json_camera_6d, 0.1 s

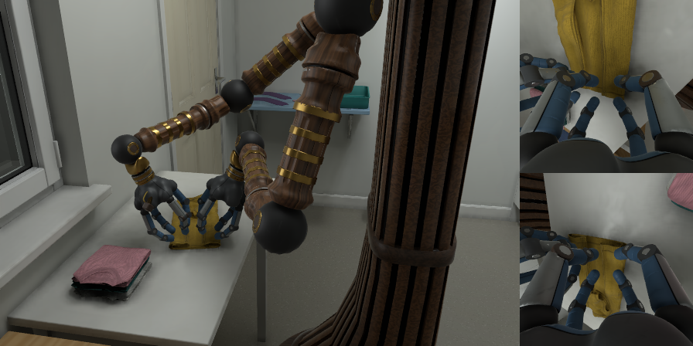R -246 166 1356, 42 82 39, -71 3 71, 46, tips 0 -33 179, 33 0 179, 0 33 179, -33 0 179. L -146 163 1365, -42 85 31, 57 -2 82, 47, tips 0 33 179, 33 0 179, 0 -33 179, -34 0 179. Base. Camera 1521, -1 -92 -38
{"right": {"position": [-0.246, 0.166, 1.356], "rotation": [-0.567, 0.572, -0.593, -0.707, 0.031, 0.706], "gripper": 0.046, "thumb": [0.000, -0.033, 0.179], "index": [0.033, 0.000, 0.179], "middle": [0.000, 0.033, 0.179], "ring": [-0.033, 0.000, 0.179]}, "left": {"position": [-0.146, 0.163, 1.365], "rotation": [-0.710, -0.518, 0.476, 0.567, -0.022, 0.823], "gripper": 0.047, "thumb": [0.000, 0.033, 0.179], "index": [0.033, 0.000, 0.179], "middle": [0.000, -0.033, 0.179], "ring": [-0.034, 0.000, 0.179]}, "base": [0.000, 0.000, 0.000]}

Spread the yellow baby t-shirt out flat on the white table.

{"right": {"position": [-0.246, 0.180, 1.361], "rotation": [-0.568, 0.569, -0.595, -0.707, 0.033, 0.706], "gripper": 0.046, "thumb": [0.000, -0.033, 0.179], "index": [0.034, 0.000, 0.179], "middle": [0.000, 0.033, 0.179], "ring": [-0.033, 0.000, 0.179]}, "left": {"position": [-0.145, 0.176, 1.369], "rotation": [-0.712, -0.515, 0.478, 0.567, -0.020, 0.824], "gripper": 0.047, "thumb": [0.000, 0.033, 0.179], "index": [0.033, 0.000, 0.179], "middle": [0.000, -0.033, 0.179], "ring": [-0.034, 0.000, 0.179]}, "base": [0.000, 0.000, 0.000]}
